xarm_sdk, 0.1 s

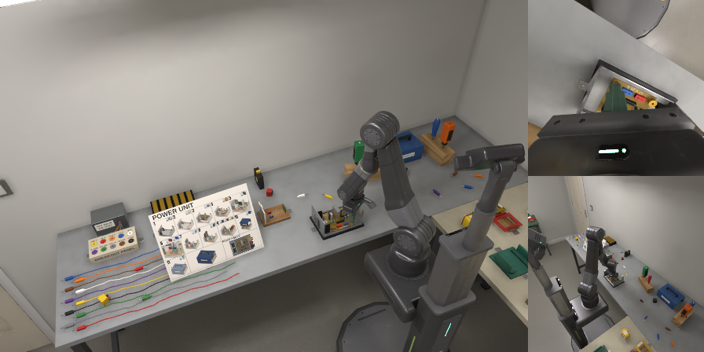R 354 85 49, 0 0 -100, -54 84 0, 0. Base. Camera -722 775 1470, 71 -20 -67, -34 -94 -8
arm.set_servo_cartesian([353.9, 84.8, 49.1, -179.8, 0.0, -147.6])
arm.set_gripper_position(0)
base.move(0.0, 0.0, 0.0)

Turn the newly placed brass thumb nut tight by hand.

arm.set_servo_cartesian([354.3, 84.9, 48.6, -179.8, -0.1, -117.2])
base.move(0.0, 0.1, 0.0)
